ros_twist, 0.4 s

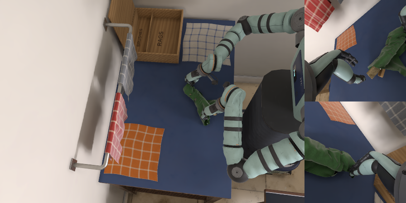R 514 -82 45, 0 0 -100, 98 18 0, 0, tips 10 32 106, 18 39 104, 3 44 107. L 415 107 134, -15 -7 -99, -91 -38 16, 41, tips 13 -13 105, 18 -66 105, 3 -66 105. Base. Camera 519 560 1364, 13 -37 -92, -99 -12 -9

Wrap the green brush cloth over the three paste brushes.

right_twist: {linear: {x: 0.000, y: -0.001, z: 0.000}, angular: {x: 0.00, y: 0.00, z: 0.00}}
right_gripper: {position: 0.000}
right_thumb: {thumb_x: 0.000, thumb_y: 0.000, thumb_z: 0.000}
right_index: {index_x: 0.000, index_y: 0.000, index_z: 0.000}
right_middle: {middle_x: 0.000, middle_y: 0.000, middle_z: 0.000}
left_twist: {linear: {x: -0.020, y: -0.054, z: -0.036}, angular: {x: -0.02, y: 0.07, z: 0.19}}
left_gripper: {position: 0.042}
left_thumb: {thumb_x: 0.000, thumb_y: 0.000, thumb_z: 0.000}
left_index: {index_x: 0.000, index_y: 0.000, index_z: 0.000}
left_middle: {middle_x: 0.000, middle_y: 0.000, middle_z: 0.000}
cmd_vel: {linear: {x: 0.000, y: 0.000}, angular: {z: 0.000}}
